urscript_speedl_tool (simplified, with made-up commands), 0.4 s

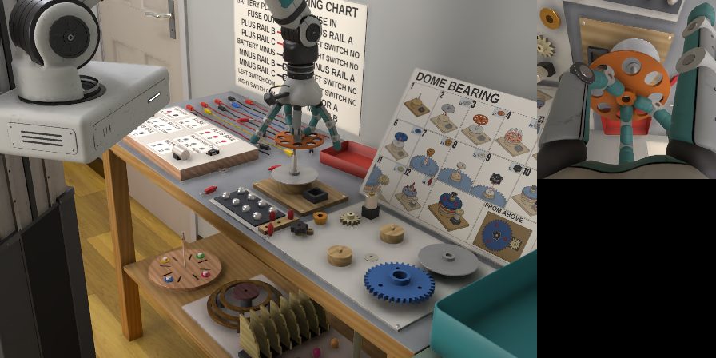R 72 553 1412, 0 100 -1, 16 0 99, 21, tips 0 -18 132, 100 -33 140, 10 15 132, -11 15 132, -89 -29 145. Base. Camera 682, 0 42 91, 100 0 0

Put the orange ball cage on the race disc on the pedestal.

speedl(in_tool([0.022, 0.021, 0.024, 0.00, 0.00, 0.02]), a=5)
rq_move(245)
set_thumb([0.000, 0.000, 0.000])
set_index([0.000, 0.000, 0.000])
set_middle([0.000, 0.000, 0.000])
set_ring([0.000, 0.000, 0.000])
set_little([0.000, 0.000, 0.000])
set_base([0.000, 0.000, 0.000])
